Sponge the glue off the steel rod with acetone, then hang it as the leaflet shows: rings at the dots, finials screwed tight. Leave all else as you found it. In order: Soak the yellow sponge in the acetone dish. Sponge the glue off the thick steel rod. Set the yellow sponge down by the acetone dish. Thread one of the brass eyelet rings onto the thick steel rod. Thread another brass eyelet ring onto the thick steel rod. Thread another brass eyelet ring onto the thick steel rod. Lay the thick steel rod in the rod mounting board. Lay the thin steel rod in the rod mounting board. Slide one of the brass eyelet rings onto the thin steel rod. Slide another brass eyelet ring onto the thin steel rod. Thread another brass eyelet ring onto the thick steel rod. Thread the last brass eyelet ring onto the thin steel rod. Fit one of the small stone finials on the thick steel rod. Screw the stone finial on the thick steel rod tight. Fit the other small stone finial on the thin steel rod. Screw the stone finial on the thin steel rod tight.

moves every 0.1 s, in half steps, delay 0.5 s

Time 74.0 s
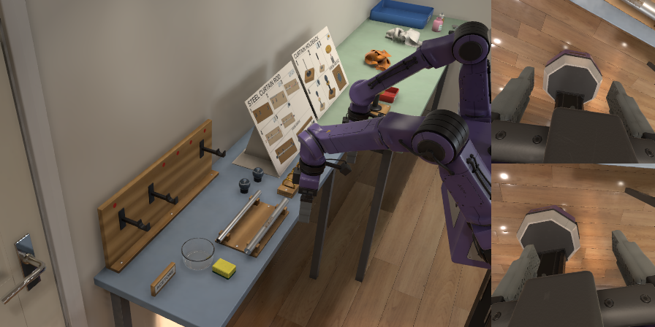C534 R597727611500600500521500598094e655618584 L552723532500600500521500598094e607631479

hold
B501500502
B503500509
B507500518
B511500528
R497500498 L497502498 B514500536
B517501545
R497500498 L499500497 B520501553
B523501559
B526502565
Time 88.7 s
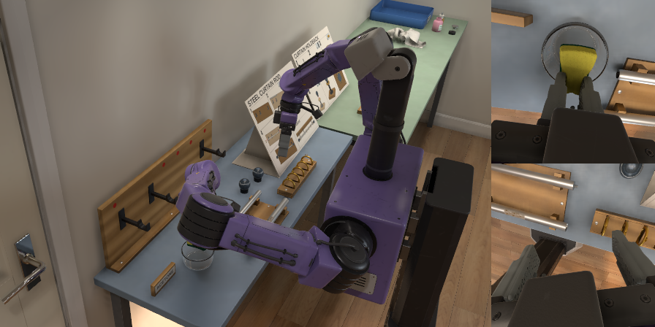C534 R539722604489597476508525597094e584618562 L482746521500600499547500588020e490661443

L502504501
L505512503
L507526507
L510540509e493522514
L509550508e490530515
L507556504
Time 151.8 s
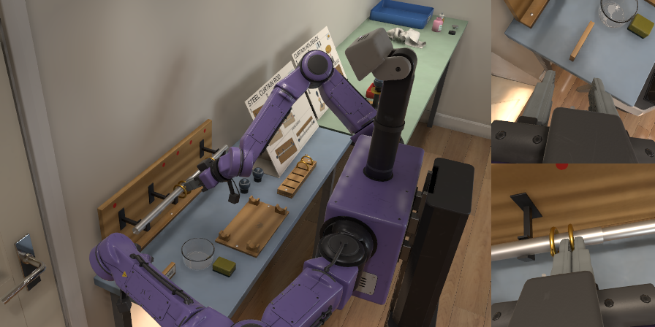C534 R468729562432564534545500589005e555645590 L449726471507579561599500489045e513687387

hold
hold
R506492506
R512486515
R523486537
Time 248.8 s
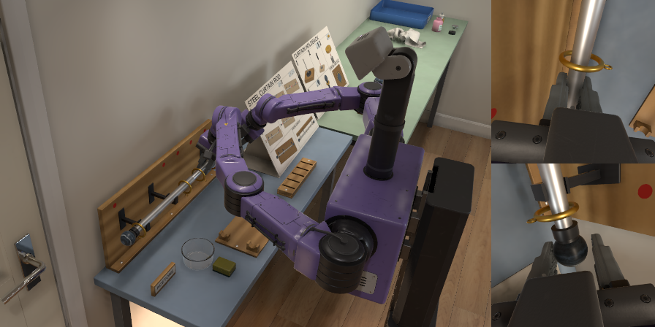C534 R496731629442577529432436535045e609685631 L477733590467593517583537458017e509685497

R477546513
R482540512
hold
hold
hold
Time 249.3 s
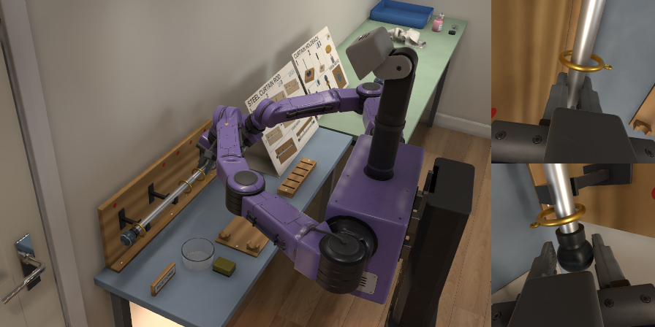C534 R495734629442576529433435535046e608685631 L477733589466593516583537458017e509685498

hold
hold
R498506503499500497507
R494502506501500498500
R492494504504500505500
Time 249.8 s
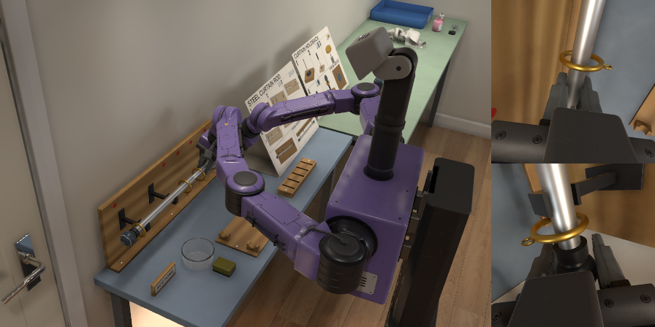C534 R491739630442576529432435535047e605686631 L477733589467593516583537458017e509685498

R497484501507500514500
R508474496514500526500
R513468495517500536500
R514468493517500536500
R510474492514500529500
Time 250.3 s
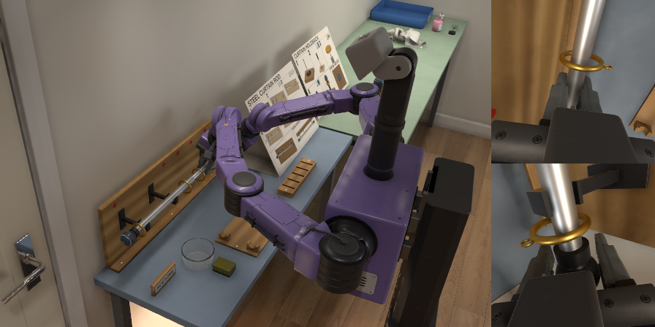C534 R491740631442577529432436535054e604686631 L477733590467593517583537458017e508686497

R506484494509500518500
R502492497506500509460
R500498500502500504460
R500500500500500500460
R500500500500500500490
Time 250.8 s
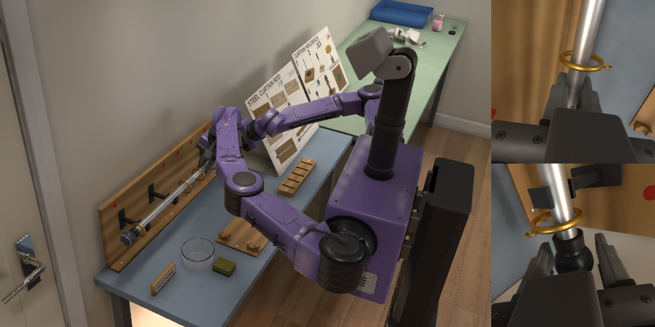C534 R492734630429561535445421528054e611687631 L477733590467593517583537458017e508686497

R500500500498500499490
R500502500496500492490
R501502498491500484500
R503504499487500477500
R504506498486500474500
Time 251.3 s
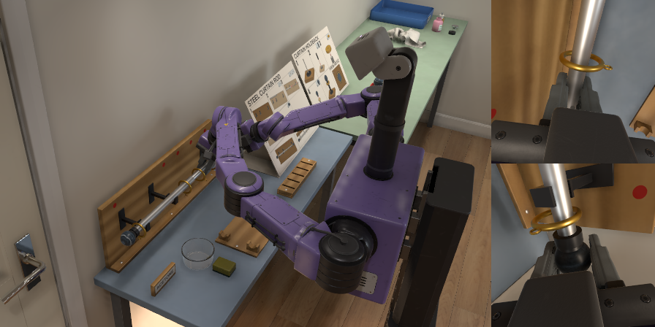C534 R493733630426556537450417526040e613688631 L477733590467593517583537458017e508686497

R504506498485500473500
R505506496485500473500
R505506496486500471500
R505504496486500471500
R505504496486500471500
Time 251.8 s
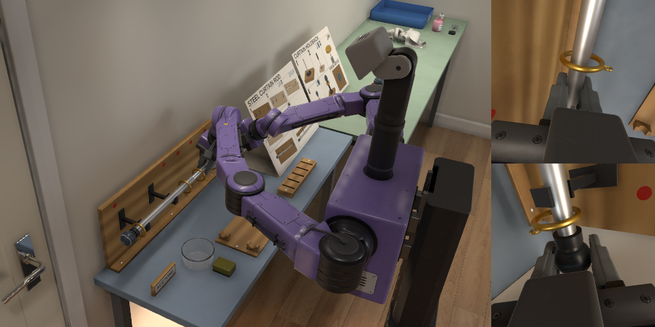C534 R493733630431563535443423529040e612687631 L477734589467593516583537458017e509686498

R507504497486500474500e468496500
R504502498489500481500
R503502499
hold
hold
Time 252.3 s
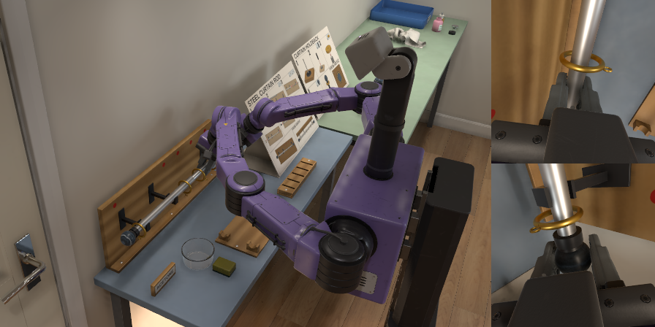C534 R494734629444578528430437535040e607685631 L477734589467593516583536458017e509686498

hold
R500500500499500497510 L500496500501500503510
R500498500501500498506 L498496499501500503507
R504492498504500505500
R508486496505502513500
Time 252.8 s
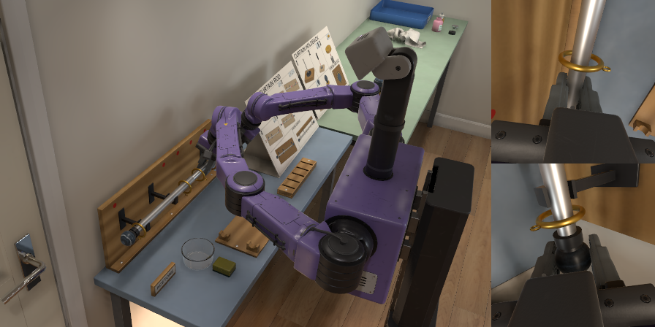C534 R495735629452584523425446538040e604684631 L477734589467593516583536458017e509686498

R511480495509502518500 L501498498
R512476493510500521500
R505478496
R496484499 L500500500
R484502506
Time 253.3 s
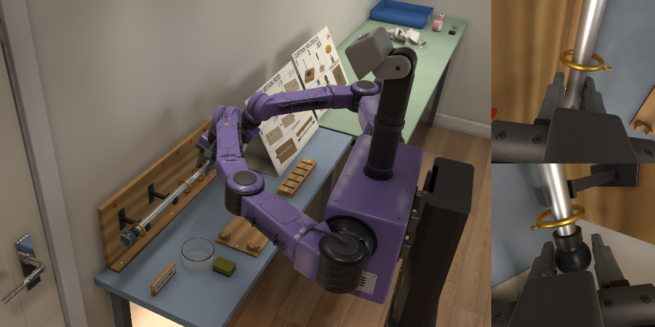C534 R495734629451584524425445538046e604684631 L477733589466593516583537458024e509685498

R476518510
R472530513
R474534514
R488532507
R504526498
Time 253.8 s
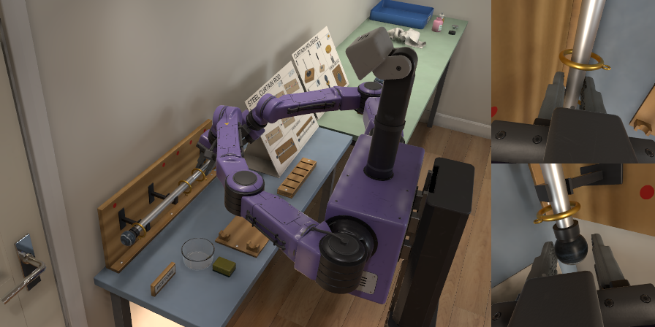C534 R496730628443577528431436535046e609685631 L477733589466593516583538458024e509685497

R518506491
R526486486
R530470484
R530468484500500500500
R519472489
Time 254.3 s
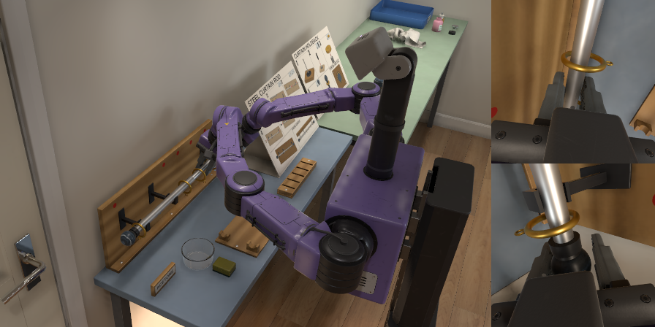C534 R492736630443577528431436535046e605685631 L477733589466593516583538458024e509685498

R507480497
R499488502
hold
hold
hold
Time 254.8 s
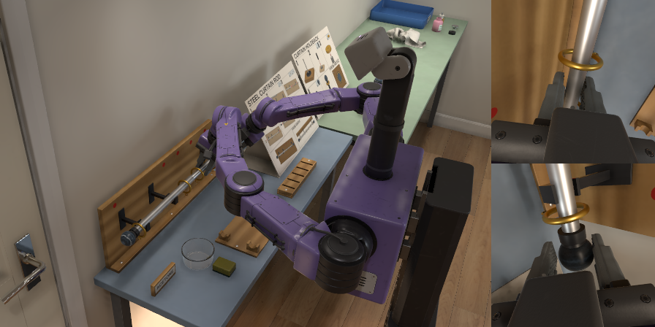C534 R496733628443577528432436535046e609685631 L477733589466593516583537458024e509685498

hold
hold
hold
hold
hold
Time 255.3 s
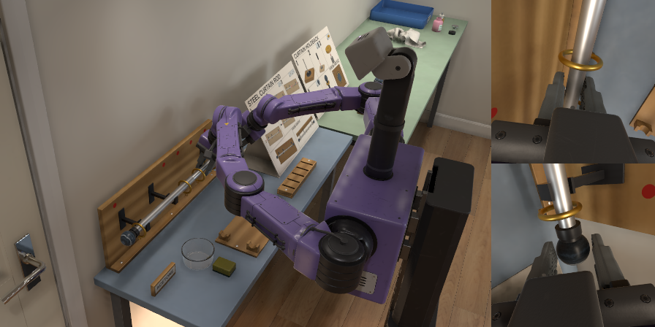C534 R497731628443577528432436535046e610685631 L477733589466593516583537458024e509685498

hold
hold
hold
hold
hold
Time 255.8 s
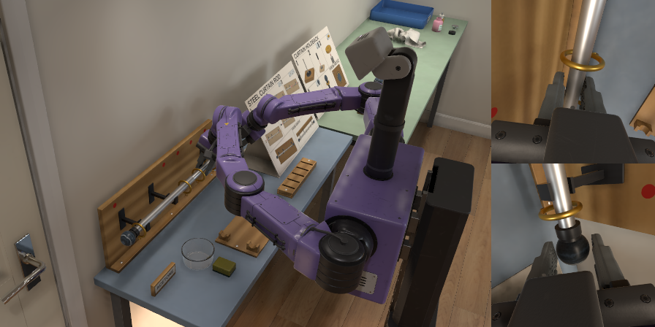C534 R497731628443577528432436535046e610685631 L477733589466593516583537458024e509685498

hold
hold
R498500499500500500520 L500500500500500500526
hold
hold
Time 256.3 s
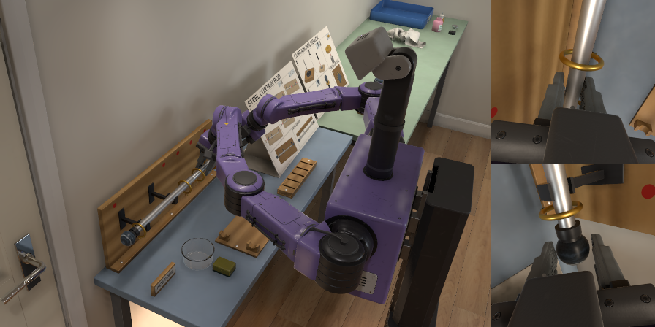C534 R497731628443577528432436535046e610685631 L477733589466593516583537458024e509685498

R501500498
L501498498
R508490496 L504488498
R516480491 L509474494
R530458484 L517450490
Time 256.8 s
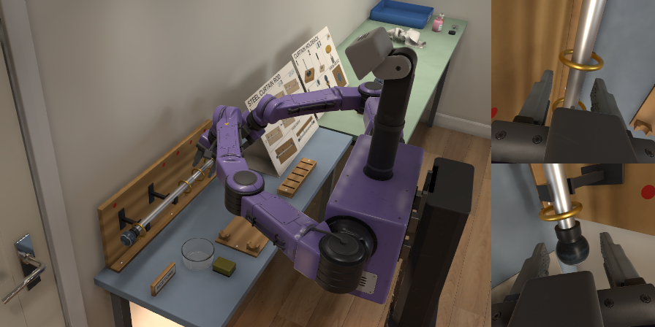C534 R496731628443577528432436535066e610685631 L477733589466593516583537458050e509685498

R542438473499500497509 L524428482500500500525
R542418456497500491500 L516420458502500501500e461466457
R535406437492500483500 L505424428
R523404424487500477500 L484440398502500501500
R513406420486500474500e441460501 L469452378502500504500e423478381
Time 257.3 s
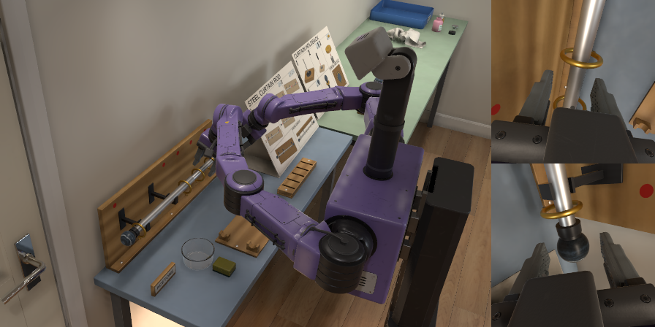C534 R498729627443577528432436535066e611685631 L478731589466593516583538458050e508684497

R509424433490500476500 L462460366e430484371
R507444450492500480500 L462462363502500504500e441488366
R505468472 L462462363501500503500e455482363
R503484485 L460462362499500504500e466486364
L460464362499500504500e477490366
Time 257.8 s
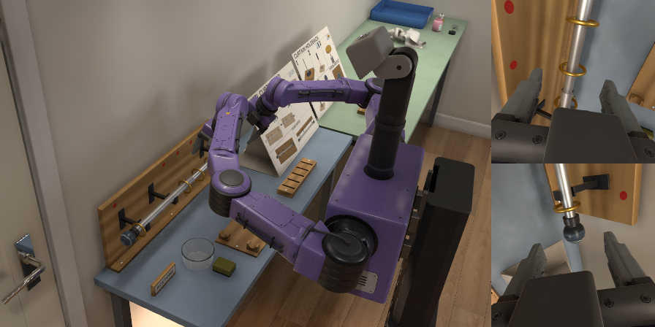C534 R505713617449583525427444538075e612681630 L479717578465592518582539459075e500678487

L460464362e486496363
L460464362501498503500e496498367
L460464362502498504500e504504368
R500500500 L461466368e513504376
L464468377499500504500e519506385
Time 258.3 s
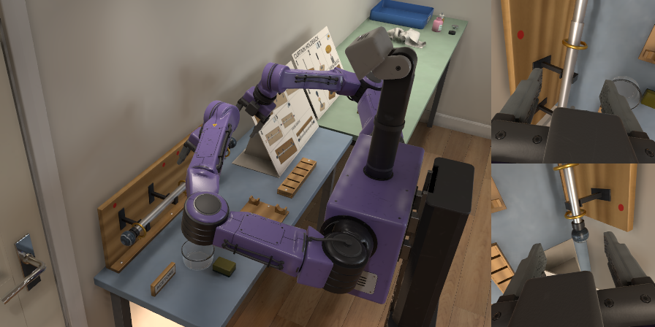C534 R506704609458588521421453540075e604676630 L471709551462590520581543459075e488674460

L472474402e519504414
L479482431499500502500
L488490461
hold
hold
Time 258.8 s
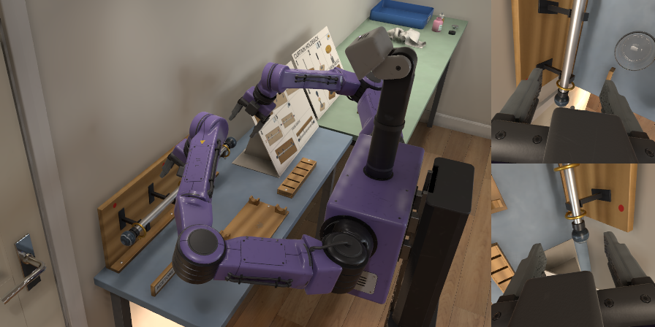C534 R506704609458588521421453540075e604676630 L464702524459589521579546460075e487674433

hold
hold
hold
hold
hold
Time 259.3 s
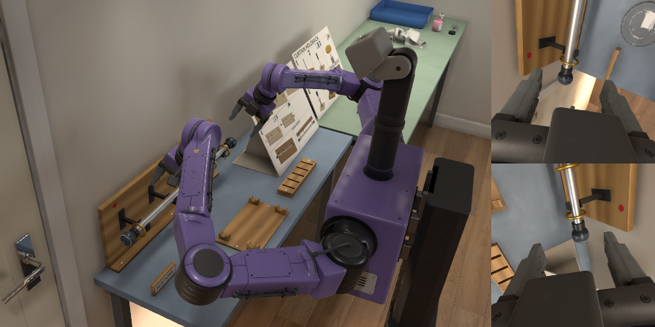C534 R506704609458588521421453540075e604676630 L460699512458588521579547460075e490675421

hold
hold
hold
hold
hold
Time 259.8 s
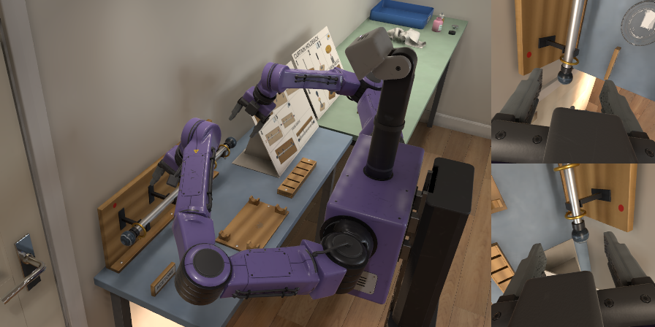C534 R506704609458588521421453540075e604676630 L460699512458588521579547460075e490675421

hold
hold
hold
hold
hold
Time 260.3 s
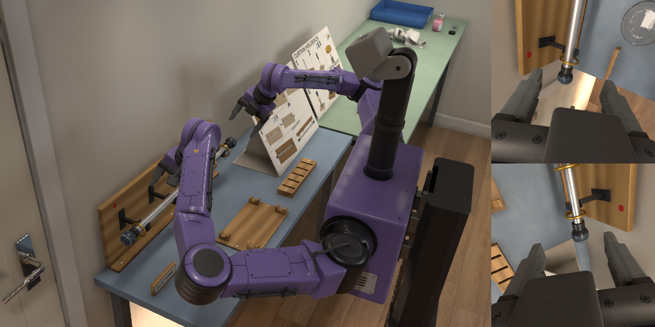C534 R506704609458588521421453540075e603676630 L460699512458588521579547460075e490675421

hold
hold
hold
